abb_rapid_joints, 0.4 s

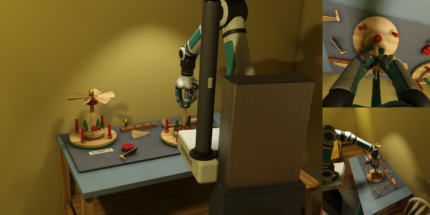R joints -9 16 112 1 52 -50, 538 79 198, 2 1 -100, 52 86 2, 12, tips 0 -13 147, 11 -4 147, 8 11 147, -9 13 147, -15 -5 146. Torso joints 647. Base. Camera -1111 563 772, 92 -20 -33, -21 -98 2
MoveAbsJ [-9.0,15.6,111.6,0.7,51.7,-50.4], vmax, fine, tool0;
g_MoveTo 12.1;
Set_thumb [0.0,-12.8,146.8];
Set_index [11.4,-3.9,146.9];
Set_middle [7.9,10.8,147.1];
Set_ring [-9.3,13.0,147.0];
Set_little [-14.8,-4.6,146.1];
Set_torso [646.8];
Set_base [0.0,0.0,0.0];

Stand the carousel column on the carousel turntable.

MoveAbsJ [-9.0,16.1,112.1,0.7,50.5,-50.4], vmax, fine, tool0;
g_MoveTo 0.0;
Set_thumb [0.0,-3.8,141.9];
Set_index [0.6,2.1,140.1];
Set_middle [2.0,-0.1,140.3];
Set_ring [-1.3,3.0,140.0];
Set_little [-5.8,-1.7,141.1];
Set_base [0.0,-0.1,0.0];
